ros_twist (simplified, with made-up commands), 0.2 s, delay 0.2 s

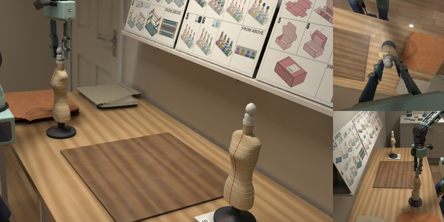R 336 243 315, -1 0 -100, -47 88 0, 35. Base. Camera -115 -1189 634, 51 79 -33, 85 -52 7

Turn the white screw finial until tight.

twist: {linear: {x: 0.000, y: 0.000, z: 0.000}, angular: {x: 0.00, y: 0.00, z: 0.00}}
gripper: {position: 0.019}
cmd_vel: {linear: {x: 0.000, y: 0.000}, angular: {z: 0.00}}
